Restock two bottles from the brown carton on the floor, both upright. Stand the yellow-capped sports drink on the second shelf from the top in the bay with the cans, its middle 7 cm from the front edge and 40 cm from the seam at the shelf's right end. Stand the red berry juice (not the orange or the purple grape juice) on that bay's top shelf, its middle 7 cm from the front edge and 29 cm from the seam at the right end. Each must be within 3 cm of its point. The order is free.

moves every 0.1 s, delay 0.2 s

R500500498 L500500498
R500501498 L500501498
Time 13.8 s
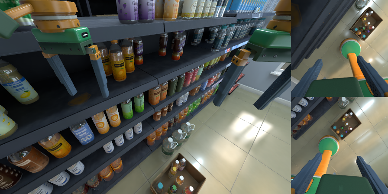C540 R554542294500600500599500488080e562508251 L463543306500600500599500488080e444509265

R500504499e499505502 L500504499e501505501
R500509499e499510502 L500509499e501510502
R500514499e499515502 L500514499e501515501
R500517499e499518501 L499517499e501518501
R500521498e500521500 L499521498e500520500
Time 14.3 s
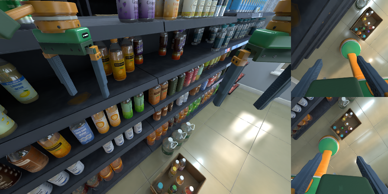C540 R554542295500600500599500488080e562509251 L463544306500600500599500488080e444510265

R499524498e502522499 L500524498e498522500
R499527498e503522499 L500527498e497522500
R500523499e501522500 L500524499e499522501
R500522498e501522501 L500522498e500522501
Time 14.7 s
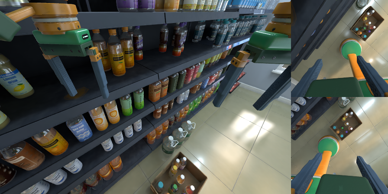C540 R554543294500600500599500488080e563510251 L463545306500600500599500488080e443510265

R500522498e500522501 L500521498e500522501
R500522498e500522501 L500521499e500522501
R500520499e499522502 L500520499e501522501
R500521499e499521502 L500521499e501521501
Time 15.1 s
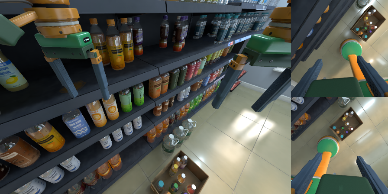C540 R554544294500600500599500488080e564510251 L463545306500600500599500488080e443510265

R500521499e499521501 L500521498e501521501
R500519498e499521501 L500520498e501521501
R499519498e499521502 L500519499e502521501
R499520499e499521502 L500519499e502521501
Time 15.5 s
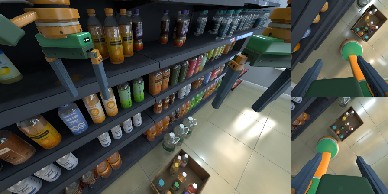C540 R554544295500600500599500488080e563510251 L463545306500600500599500488080e443510265

R500522499e500521501 L499522499e500521501
R500521499e500521501 L499522498e500522501
R500520498e499521501 L500520498e501522501
R500521498e499522501 L500521499e501522501
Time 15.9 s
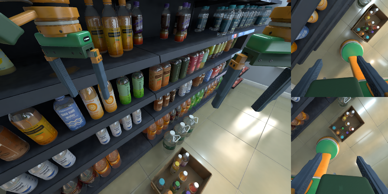C540 R554544295500600500599500488080e563510251 L463545306500600500599500488080e443510265

R500522499e500522501 L500522499e500522501
R500521499e500521502 L500521499e501521501
R500521499e500521501 L500520499e501521501
R500521499e500521501 L500521499e500521501
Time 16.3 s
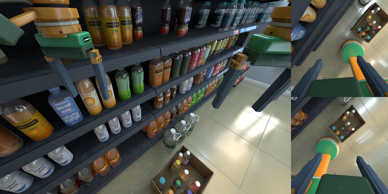C540 R554544295500600501599500488080e563510251 L463545306500600500599500488080e443510265

R500519499e499521502 L500519498e501521501
R500519498e499521501 L500520498e501521501
R500520498e499521501 L500521499e501521501
R500521499e499521501 L500521499e501522501
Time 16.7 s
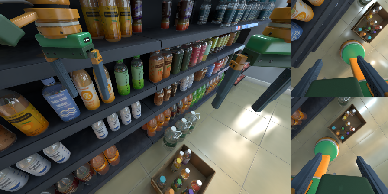C540 R554544295500600501599500488080e563510251 L463545306500600500599500488080e443510265

R500521499e500522501 L500521499e501522501
R499521499e500522501 L500521499e500522501
R499520499e499521502 L500519499e501521501
R500516499e497520503 L499516499e504520502
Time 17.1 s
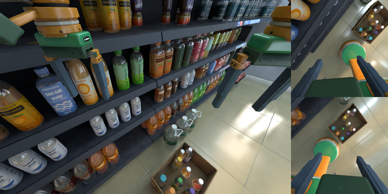C540 R554544294500600501599500488080e563510251 L463545306500600500599500488080e443510265

R500512499e495518503 L499512499e505518502
R500508499e497511502 L500507499e504511502
Re499505501 Le501504501
L500501498
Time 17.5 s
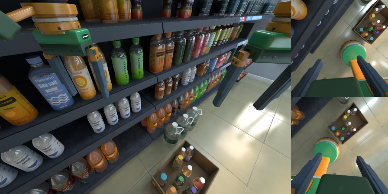C540 R554542294500600500599500488080e562508251 L463543306500600500599500488080e444509265

hold
L500501499
hold
hold
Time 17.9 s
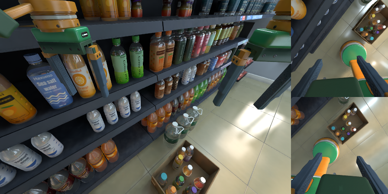C540 R554542295500600500599500488080e562508252 L463543306500600500599500488080e444509265

R500503499 L500503499
R500507499e500507501 L500507499e501507501
R500511499e499513502 L500511499e502513501
R500515499e499518502 L500515499e502518501
R500519499e500520501 L500519499e500520501
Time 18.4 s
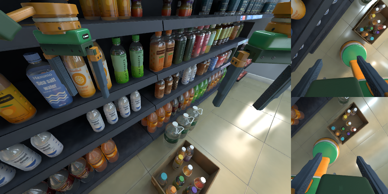C540 R554543295500600500599500488080e562509252 L463544306500600500599500488080e444509265

R500523498e501521499 L500523499e498521500
R500527498e503521498 L500527498e496522499
R499525499e503522499 L500525498e497522499
R499522499e501522501 L500522499e500522500
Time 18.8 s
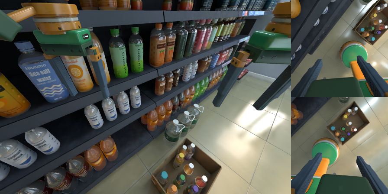C540 R554544295500600500599500488080e563507251 L463545306500600500599500488080e443508265

R500520499e499521501 L499520499e501521501
R500521499e499521501 L499521499e500521501
R500522499e500521501 L500522499e500522501
R500520499e500521501 L500521499e501521501
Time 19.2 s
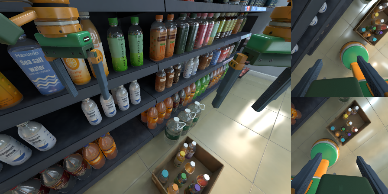C540 R554544295500600500599500488080e563509251 L463545306500600500599500488080e443509265

R500519499e499521501 L500519499e501521501
R500521499e500521501 L500520499e500521501
R500521499e500521500 L500521499e500521501
R500520499e500521501 L500521499e501521501
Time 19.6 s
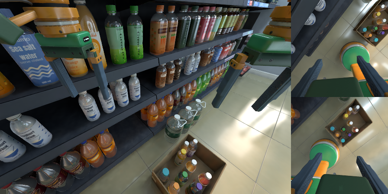C540 R554544295500600500599500488080e563509251 L463545306500600500599500488080e443509265

R500519499e499521501 L500520499e501521501
R500520499e499521501 L500520499e501521501
R500520499e499521501 L500519499e501521501
R499522499e500521500 L500521499e501521500
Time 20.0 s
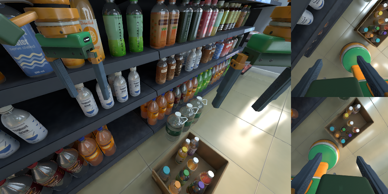C540 R554544295500600501599500488080e563508251 L463545306500600500599500488080e443508265

R499521499e500522501 L500521499e501521500
R500521499e500522501 L500522499e500522501
R500522499e500522500 L500522499e500522501
R500522499e500522500 L500522499e500522501
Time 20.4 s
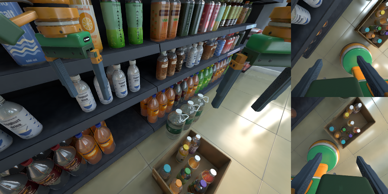C540 R554544295500600501599500488080e563508251 L463545306500600500599500488080e443508265

R500521499e500522501 L500520499e501521501
R500520499e500522501 L500520499e501522501
R500521499e500522501 L500521499e501522501
R500521499e499522501 L499521499e501522501
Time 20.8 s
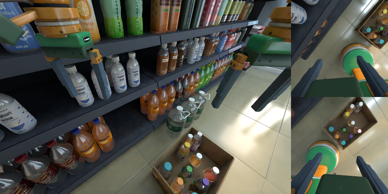C540 R554544295500600501599500488080e563509251 L463545306500600500599500488080e443509265

R500522499e500522500 L499522499e500522500
R500521499e500521500 L500522499e500521501
R500521499e500521501 L500521499e501521501
R500518499e498521502 L500518499e503521502
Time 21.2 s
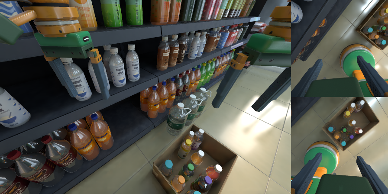C540 R554544295500600501599500488080e563508251 L463545306500600500599500488080e443508265

R500514499e495521504 L500514499e506521502
R500509499e496514503 L500509499e504515502
R500505499e499507502 L500505500e502507502
hold
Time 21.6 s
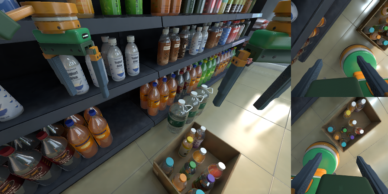C540 R554542294500600500599500488080e562508252 L463543306500600500599500488080e444508265

hold
R500502500
R501508502501500500500
R502516504502501500497e514505498
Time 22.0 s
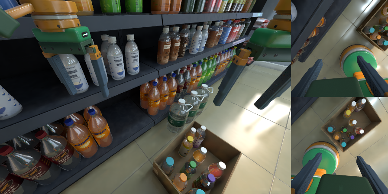C540 R554542295500600500599500488080e562509252 L463543306500600500599500488080e444509266

R504529508504501499500e525511498
R506540512506501499495e532517500
R508547514507501499500e534522502
R508551515508502499500e532526504
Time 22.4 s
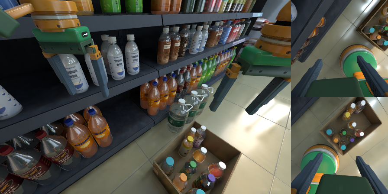C540 R556556299501600507599499487075e571513251 L463543306500600500599500488080e444509266

R508551515508502499500e526526504
R508552516508502499495e522527505
R508552516508501499500
R508552516508501498500
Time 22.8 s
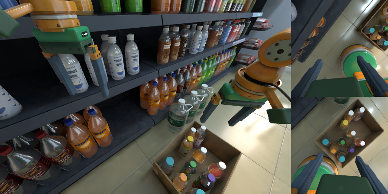C540 R559575305503599517599499484070e583523253 L463543306500600500599500488080e444509266

R508551515508502498500e513526507
R509552515508502499495
R509552515508502499500e509529508
R509553516508502498500e505528510
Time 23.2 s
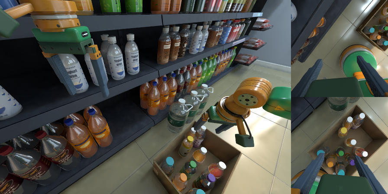C540 R562597313506596528598499481065e588534256 L463543306500600500599500488080e444509266

R509552516508501498500e503531511
R509551516508501498496
R509552516508502498500
R509551516508502498500e496533511
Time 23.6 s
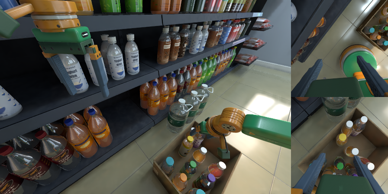C540 R566619320508592538598500479061e590547260 L463543306500600500599500488080e444509266

R509549515508502498500
R508544513507502498497
R506533510506501499500
R505521507504500499500
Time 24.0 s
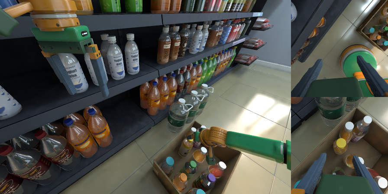C540 R569641327512587548597500476058e587559264 L463543306500600500599500488080e444509265

R503510504
hold
R501500500
hold
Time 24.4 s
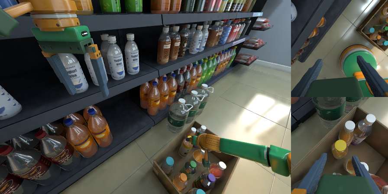C540 R570645329512586550597500476058e586563265 L463543306500600500599500488080e444509266

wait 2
R501505505
R503511511
R505518516500501499500
R506523520
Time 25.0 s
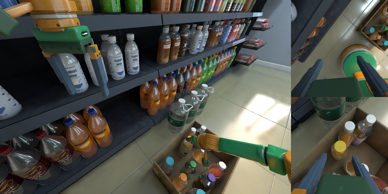C540 R571647331512586550597500476058e584565267 L463543306500600500599500488080e444509266

R505525519
R504522516501500500500
R503516511
R501510508
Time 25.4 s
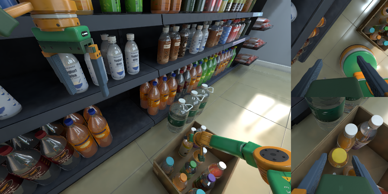C540 R573657338513586549597500475058e575572272 L463543306500600500599500488080e444509265

R501504504501500500500
R500501501
hold
R500500499500500500465
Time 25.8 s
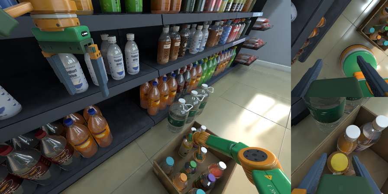C540 R574660340513586550597500475058e572575273 L463543306500600500599500488080e444508265

hold
hold
hold
R500499499
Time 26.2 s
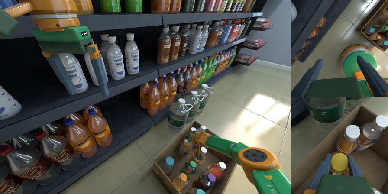C540 R574660340513586550597500475036e572576273 L463543306500600500599500488080e444509265

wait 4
R500498499
R499498498
hold
R500498499
hold
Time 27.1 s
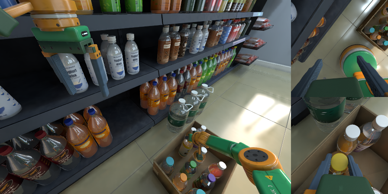C540 R573660340513586550597500475036e572575273 L463543306500600500599500488080e444508265

hold
R500496499 L502502500501501499500
R499492499 L505504501503502498500
R500482499 L510508504506505496500e486502499
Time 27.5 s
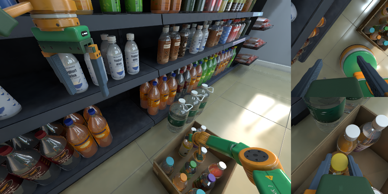C540 R574660340513586550597500475036e572575272 L463543306500600500599500488080e444508265

R499471499 L515511507509508493500e480505500
R500459499 L519513510511510492500e478507501
R500451500 L522515511512510491500e478510502
R500447500 L523515511513510490500e479512503
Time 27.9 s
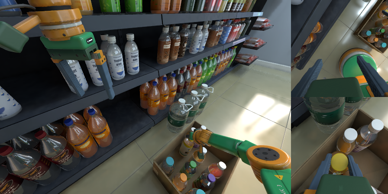C540 R573652340513586550597500475036e578567271 L469547309508599510598495479080e437510264

R499444500 L524515511513511490500e479514504
R499443500 L524514510513511490500e482514505
R500444501 L523514510513511490500
R500444501 L523514510513511490500
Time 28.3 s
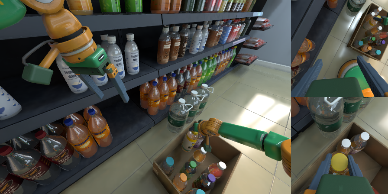C540 R573630340513586550597500475036e584554268 L479553313523594525592488463080e429515266

R500444501 L523513510512511490500
R497444500 L524513510512511490500
R494445500500498499500 L524513511513511490500
R487448500500494499500 L524513510513511490500
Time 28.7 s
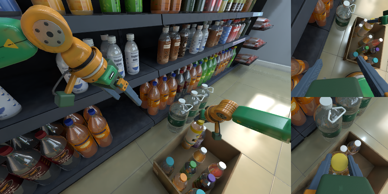C540 R573605340513586550597500475036e586544264 L490560318542583537582483445080e424520267

R480451500501491500500 L523513509513511490500
R471453499501487501500e491481500 L523513509513511490500e496512508
R464456499501484500500e488481502 L523513509513511491500
R461458498501482500500e486484505 L522513509513511491500
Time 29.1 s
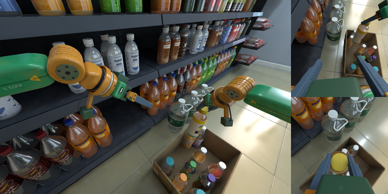C540 R566584339507586551599500488036e583536263 L501565322559569543569484429080e421526270

R461458498501482501500e485486506 L522513509513511490500
R460457498500482501500e481485506 L522513509513511490500
R460457498501482501500 L522512508513511491500
R462460497501483501500 L522512508513510491500
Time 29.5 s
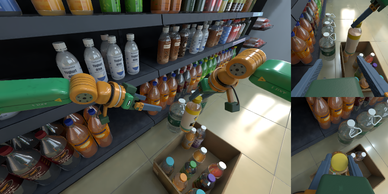C540 R550568338494586550599500513036e577529265 L511571326574551543555490417080e422531276

R467465497501484500500 L521512506512510492500
R475473497501488500500 L516510504509508493500
R484481498501492501500 L510507503506505495500
R492489499 L505504502504502498500
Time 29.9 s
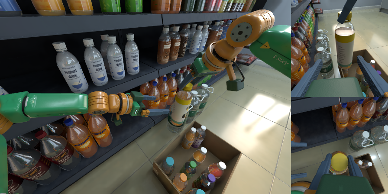C540 R536553337483586548594500535036e568524268 L519575329585536538542498409080e425540282

R497496499
hold
L500500499500500500500
hold
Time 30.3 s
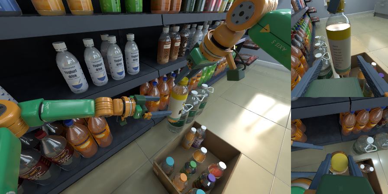C540 R534551337480586547593500538036e566524268 L520576329587533538540500408080e425544283

hold
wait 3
R500499498 L501500498
hold
hold
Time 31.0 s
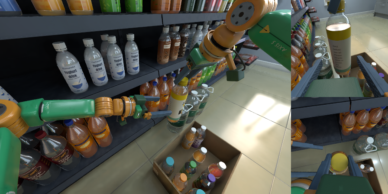C540 R534551337480586547593500538036e566524268 L520576329587533538540500408080e425544283

L507500501
L516501504
L527502508
L534502512
